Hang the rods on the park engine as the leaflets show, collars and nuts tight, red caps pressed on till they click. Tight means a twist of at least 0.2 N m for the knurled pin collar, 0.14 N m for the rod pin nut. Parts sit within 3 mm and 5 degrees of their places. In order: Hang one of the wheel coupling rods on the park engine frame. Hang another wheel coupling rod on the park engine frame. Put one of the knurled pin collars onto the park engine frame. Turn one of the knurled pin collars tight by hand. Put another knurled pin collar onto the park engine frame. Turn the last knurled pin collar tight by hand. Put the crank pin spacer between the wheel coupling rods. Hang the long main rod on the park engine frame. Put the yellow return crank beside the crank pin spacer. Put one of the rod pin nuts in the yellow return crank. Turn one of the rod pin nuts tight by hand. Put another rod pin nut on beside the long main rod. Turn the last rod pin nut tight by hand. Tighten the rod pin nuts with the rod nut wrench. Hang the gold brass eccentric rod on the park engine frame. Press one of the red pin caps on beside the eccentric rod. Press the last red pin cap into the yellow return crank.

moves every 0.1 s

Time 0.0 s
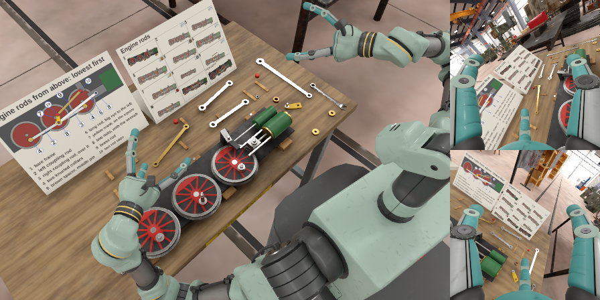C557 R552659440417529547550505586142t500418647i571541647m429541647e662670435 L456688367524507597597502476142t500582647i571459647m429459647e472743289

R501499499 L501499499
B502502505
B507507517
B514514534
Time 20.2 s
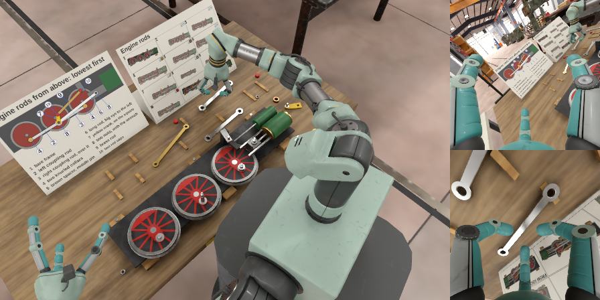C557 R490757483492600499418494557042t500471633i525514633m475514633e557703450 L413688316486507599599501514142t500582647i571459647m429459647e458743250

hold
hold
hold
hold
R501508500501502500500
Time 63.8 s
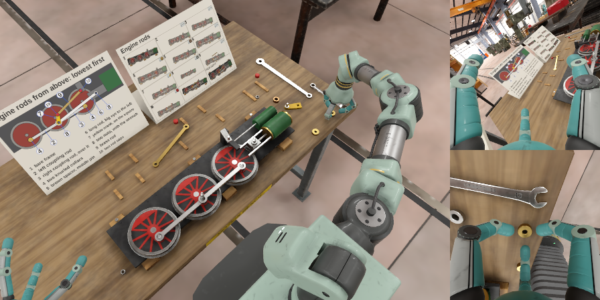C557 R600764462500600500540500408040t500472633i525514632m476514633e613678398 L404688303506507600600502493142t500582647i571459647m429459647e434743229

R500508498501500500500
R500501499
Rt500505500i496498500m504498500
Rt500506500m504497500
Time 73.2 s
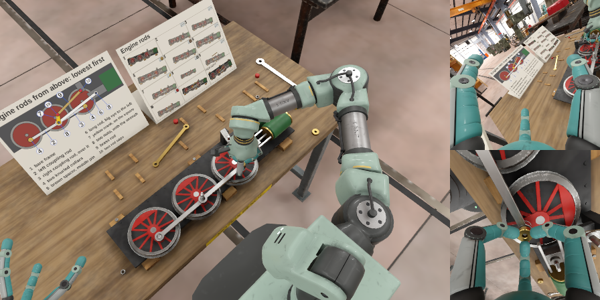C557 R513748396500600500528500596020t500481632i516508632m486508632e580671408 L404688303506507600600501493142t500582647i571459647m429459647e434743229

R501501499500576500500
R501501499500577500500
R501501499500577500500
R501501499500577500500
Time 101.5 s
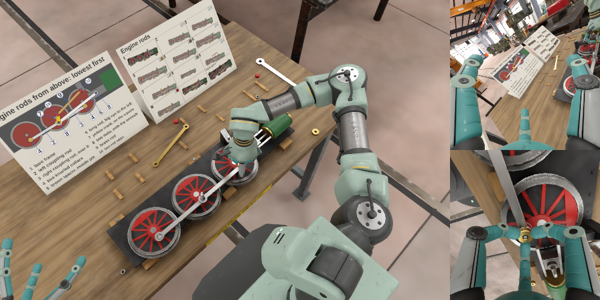C557 R513750396500600500516500599020t500483632i516509632m485509632e580671408 L403688303506507600600501493142t500582647i571459647m429459647e433744229

R501499499501572500500t500511492i483491487m516490487
R501499499501572500500t500512491i482490486m517489486
R501499499501572500500
R501499499500572500500
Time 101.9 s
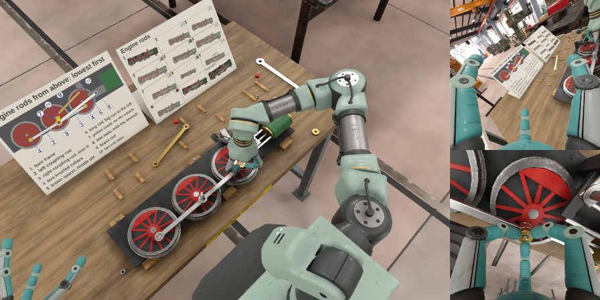C557 R513750396501600500582499557020t500483631i516509632m485509632e581676408 L404688303506507600600501493142t500582647i571459647m429459647e433743229

R502499499500572500500
R502499499500572500500
R502499499500572500500
R502499499500572500500
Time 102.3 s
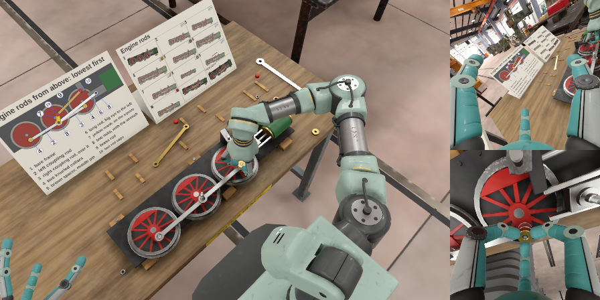C557 R513750396500600500599500489020t500483631i516509632m485509632e582681408 L403688303506507600600501493142t500582647i571459647m429459647e433743229

R502499499500573500500
R502499499500573500500
R502499499500572500500
R502499499500572500500
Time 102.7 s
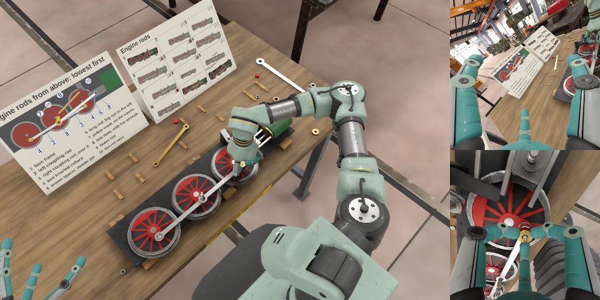C557 R513750396500600500552500415020t500482631i516509632m485508632e582686407 L403688303506507600600501493142t500582647i571459647m429459647e433744229

R502499499500572500500
R502499499500570500500e500511498
R502499499500567500500
R502499499500564500500
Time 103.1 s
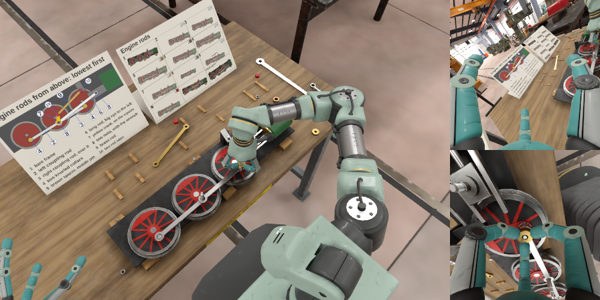C557 R513750396500600500476500403020t500483631i516509632m485508632e583690407 L403688303506507600600501493142t500582647i571459647m429459647e433743229

R502499499500563500500
R503499499499563500500
R503499498499562500500i481492487m516488487
R503499498499550500500
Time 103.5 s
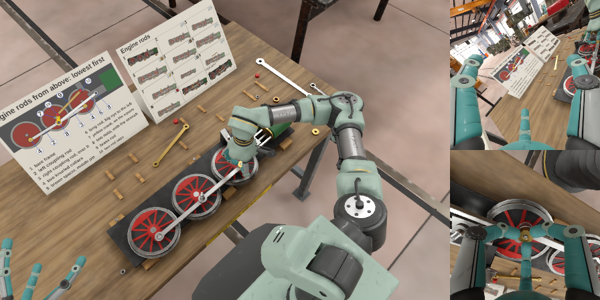C557 R513750397500600500419500442020t500483631i518507632m487512632e583694406 L403688303506507600600501493142t500582647i571459647m429459647e434743229

R502499497500532500500i479495487m513484487
hold
R501499498t500512492i479498486m513481486
hold
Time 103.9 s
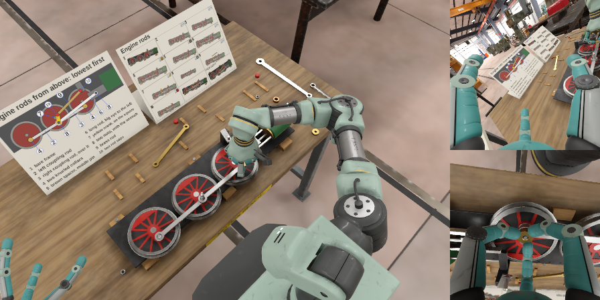C557 R513750396500600500406500466020t500483631i517504632m487513632e583696405 L404688303507507600600501493142t500582647i571459647m429459647e434743229

Ri479500486m512480485
Rt500509494i484499490m510485490
Rt500503499i495500498m503495498
R501498499t500499500i501500500m500501500
Rt500497500i502501500m498501500
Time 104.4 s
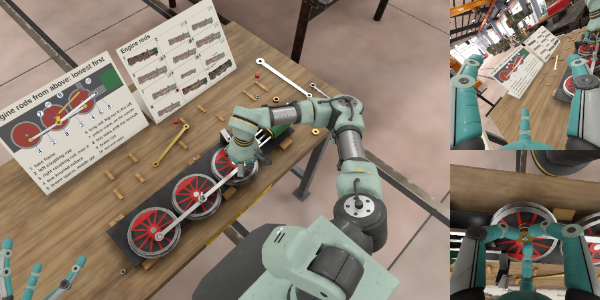C557 R513750396500600500406500466020t500483631i517504632m487514632e583696405 L404688303506507600600501493142t500582647i571459647m429459647e434743229

Rt500496500i504502500m497501500
Rt500495500i505503500m496501500
Rt500495501i504505501m494500500
Ri502506500m495499500
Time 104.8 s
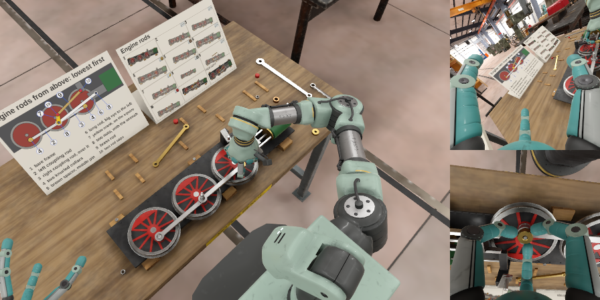C557 R513750396500600500406500466030t500477631i522507632m483515633e583696405 L404688303506507600600501493142t500582647i571459647m429459647e434743229

Ri500505500m496498500
hold
hold
Ri500501500
hold
Rm500499500
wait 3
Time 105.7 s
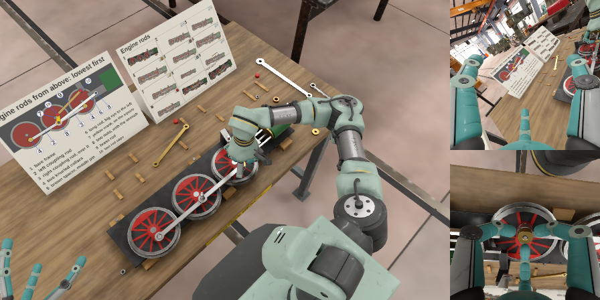C557 R513750396500600500406500466034t500475632i522512632m479512633e583696405 L404688303506507600600501493142t500582647i571459647m429459647e434743229

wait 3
R500491500
R502483501501499501500
R510474505504494504500
R521470511508488508500t500497500i502502500m497502500
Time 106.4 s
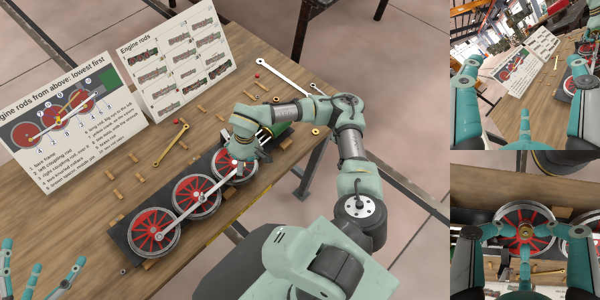C557 R514746397499600501406499465034t500475632i522512632m479512633e584694406 L403688303506507600600501493142t500582647i571459647m429459647e434743229

R536472519515480515500
R547477526522475520500
R554484529526471520500
R555488530527471517500i501500500
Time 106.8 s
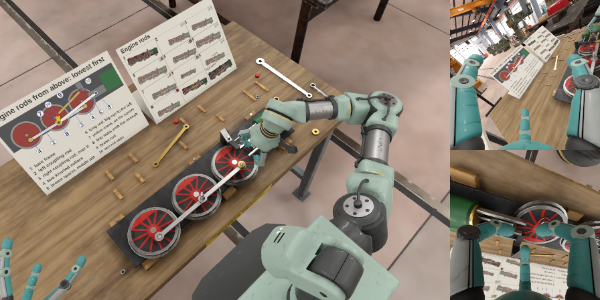C557 R526738405477596519419492442039t500472632i524514632m476514633e610687399 L404688303507507600600501493142t500582647i571459647m429459647e434743229

R556492530526470512500
R557495532525468506500
R559498536521467498500
R561501538517467491500
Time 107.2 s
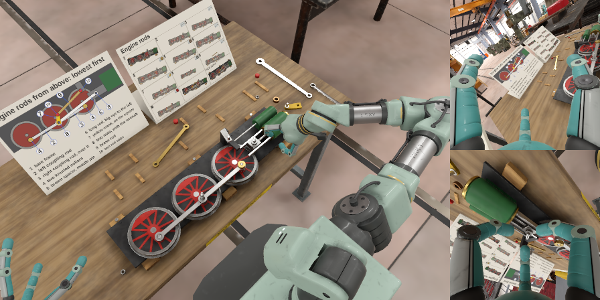C557 R544737416460586532445506417040t500472632i524514632m476514633e635672382 L404688303507507600600502493142t500582647i571459647m429459647e434743229

R560505539510468484500
R557508538504469478500e504483494
R553512537497469474500e490497510
R551517536491468470500
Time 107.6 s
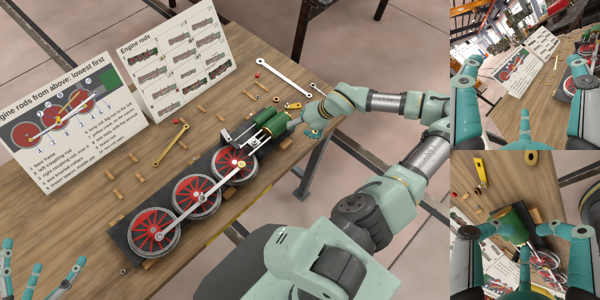C557 R561739428466590528475520405040t500472632i524514632m476514633e639664378 L404688303506507600600502493142t500582647i571459647m429459647e434743229

R548525533487469470500
R543534529484471472500
R535539521486477478500
R523538512490485486500
